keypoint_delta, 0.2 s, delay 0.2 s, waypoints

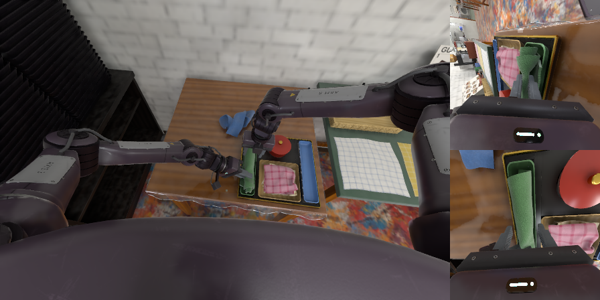R 113 646 354, -8 100 1, 99 8 -13, 54. L 94 689 271, 81 58 -11, -57 82 11, 12. Base. Head 3 60. Camera 1433, 0 87 50, 100 0 0

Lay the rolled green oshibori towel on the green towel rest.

R501504490498499500498501500 L491517503524468497512472499 B500500500
